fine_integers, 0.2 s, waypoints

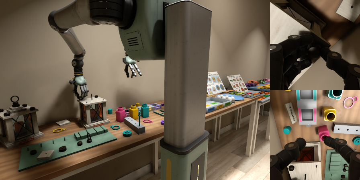R 478 -199 323, -1 0 -100, -100 7 1, 29, tips 0 -24 145, 23 103 129, 0 23 146, -23 101 131. L 629 138 191, 0 0 -100, 88 47 0, 20, tips 0 18 145, 23 -12 145, 0 -20 147, -23 -12 146. Base. Camera -416 543 426, 74 -65 -18, -66 -75 -2
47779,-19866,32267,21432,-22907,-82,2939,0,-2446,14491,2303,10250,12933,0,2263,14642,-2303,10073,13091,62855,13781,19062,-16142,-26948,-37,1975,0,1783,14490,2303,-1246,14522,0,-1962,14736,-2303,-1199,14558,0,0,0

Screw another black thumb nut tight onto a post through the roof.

47818,-19854,32322,21392,-22864,-127,2978,0,-2499,14476,2303,10168,12974,0,2240,14638,-2303,10350,12831,62887,13708,18997,-22252,-22158,-24,389,0,1362,14365,2303,-1233,14533,0,-1042,14451,-2303,-1117,14519,-26,-15,-5
